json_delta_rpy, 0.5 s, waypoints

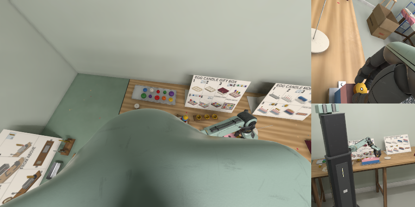R 57 -628 902, 1 0 -100, -80 -59 -1, 17, tips 20 37 148, 31 73 150, 7 73 149, -13 52 67. Base. Camera 90 -15 1684, 43 -10 -90, -23 -97 0

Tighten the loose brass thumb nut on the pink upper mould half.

{"arm": {"position": {"x": -0.4, "y": -0.2, "z": 0.0}, "rotation": {"roll": 0.3, "pitch": 0.5, "yaw": -39.8}, "grip": 0.02, "thumb": {"thumb_x": 3.8, "thumb_y": 18.3, "thumb_z": -5.3}, "index": {"index_x": -2.2, "index_y": -9.9, "index_z": -3.3}, "middle": {"middle_x": 0.3, "middle_y": -6.3, "middle_z": -2.7}, "ring": {"ring_x": 0.0, "ring_y": 0.0, "ring_z": -0.1}}}
